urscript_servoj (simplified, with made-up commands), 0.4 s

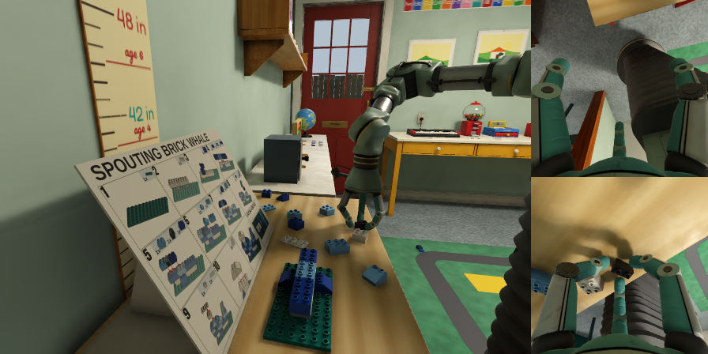R joints 96 59 -123 114 -120 75 27, 417 -331 22, 0 0 -100, -99 -14 0, 34, tips 0 -25 147, 21 13 147, -21 13 146. L joints 106 31 -71 124 -110 131 -33, 345 111 325, 0 0 -100, 10 -100 0, 142, tips 0 82 147, 71 -41 147, -71 -41 147. Torso joints 319. Base. Camera 676 350 334, -1 -96 -27, -100 1 0
right: servoj([1.6710, 1.0330, -2.1383, 1.9847, -2.0991, 1.3087, 0.4725])
right: rq_move(194)
right: set_thumb([0.000, -0.025, 0.147])
right: set_index([0.021, 0.013, 0.147])
right: set_middle([-0.021, 0.013, 0.146])
left: servoj([1.8515, 0.5405, -1.2410, 2.1585, -1.9259, 2.2809, -0.5836])
left: rq_move(0)
left: set_thumb([0.000, 0.082, 0.147])
left: set_index([0.071, -0.041, 0.147])
left: set_middle([-0.071, -0.041, 0.147])
set_torso([0.319])
set_base([0.000, 0.000, 0.0000])

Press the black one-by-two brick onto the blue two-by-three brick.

right: servoj([1.6693, 1.0326, -2.1382, 1.9864, -2.1007, 1.3079, 0.4752])
right: rq_move(215)
right: set_thumb([0.000, -0.018, 0.147])
right: set_index([0.015, 0.009, 0.147])
right: set_middle([-0.016, 0.010, 0.147])
set_base([0.000, 0.000, 0.0003])
